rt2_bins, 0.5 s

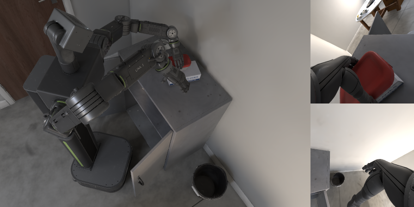R 471 50 1418, -2 2 -100, 100 -2 -2, 81, tips 13 -10 103, 18 89 104, 3 90 105, -11 90 102, -24 88 86. L 439 500 1029, 12 12 -99, -47 88 5, 81, tips 13 14 101, 18 -96 100, 3 -93 103, -11 -93 101, -24 -87 86. Camera 484 -525 2223, -7 50 -86, 97 22 5

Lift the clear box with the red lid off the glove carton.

0 116 159 48 156 166 105 0 128 128 128 128 128 128 128 128 128 128 128 128 128 128 128 71 128 141 128 128 175 0 128 125 129 128 130 129 128 130 128 128 129 128 128 128 128
